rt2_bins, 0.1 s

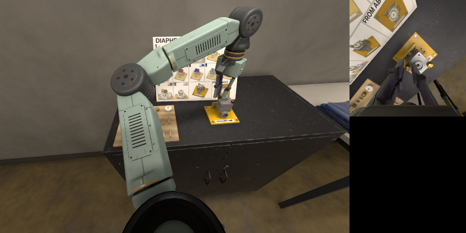R 683 -203 110, 0 1 -100, -69 -73 -1, 18. Camera 237 -1 422, 71 -1 -71, -2 -100 0

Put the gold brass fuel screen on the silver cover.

0 128 130 134 128 128 128 193
